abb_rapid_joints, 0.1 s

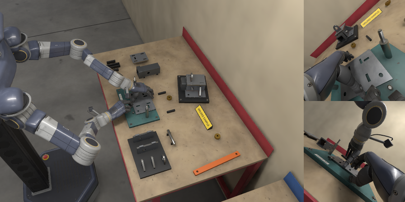R joints 37 64 -132 92 -52 -61 130, 545 -52 42, 71 26 -66, 62 21 75, 25, tips 14 26 124, 23 65 125, 6 66 125, -10 40 66, -22 39 59. L joints 6 69 -90 60 32 -59 70, 644 -13 33, 9 0 -100, -100 0 -9, 96, tips 14 21 118, 21 -107 123, 4 -108 124, -13 -108 121, -27 -103 103. Torso joints 581. Base. Camera 368 -983 1197, 21 61 -76, 94 -33 0
T_ROB_R: MoveAbsJ [37.4,63.8,-132.3,91.9,-52.3,-61.4,130.3], vmax, fine, tool0;
T_ROB_R: g_MoveTo 25.0;
T_ROB_R: Set_thumb [13.6,25.7,124.3];
T_ROB_R: Set_index [23.3,65.3,124.8];
T_ROB_R: Set_middle [6.0,66.0,125.2];
T_ROB_R: Set_ring [-9.9,40.0,65.7];
T_ROB_R: Set_little [-21.6,39.4,59.1];
T_ROB_L: MoveAbsJ [5.8,69.4,-89.8,59.8,31.8,-59.5,70.0], vmax, fine, tool0;
T_ROB_L: g_MoveTo 96.0;
T_ROB_L: Set_thumb [14.4,21.5,118.5];
T_ROB_L: Set_index [21.0,-107.2,123.5];
T_ROB_L: Set_middle [3.7,-107.8,124.4];
T_ROB_L: Set_ring [-12.8,-108.1,120.9];
T_ROB_L: Set_little [-27.3,-102.7,103.1];
Set_torso [580.9];
Set_base [0.0,0.0,0.0];

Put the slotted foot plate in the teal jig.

T_ROB_R: MoveAbsJ [36.9,64.7,-131.3,90.4,-51.8,-59.2,130.9], vmax, fine, tool0;
T_ROB_R: g_MoveTo 26.3;
T_ROB_R: Set_thumb [13.0,24.1,125.3];
T_ROB_R: Set_index [23.3,65.4,124.7];
T_ROB_R: Set_middle [6.0,65.3,125.4];
T_ROB_R: Set_ring [-10.0,40.7,65.0];
T_ROB_R: Set_little [-21.6,39.4,58.9];
T_ROB_L: MoveAbsJ [4.3,69.6,-88.9,55.8,32.5,-57.5,68.3], vmax, fine, tool0;
T_ROB_L: g_MoveTo 94.3;
T_ROB_L: Set_thumb [15.2,11.2,122.2];
T_ROB_L: Set_index [21.0,-107.9,123.3];
T_ROB_L: Set_middle [3.6,-108.0,124.3];
T_ROB_L: Set_ring [-12.8,-108.3,120.7];
T_ROB_L: Set_little [-27.9,-104.6,101.7];
Set_base [0.1,0.0,0.0];
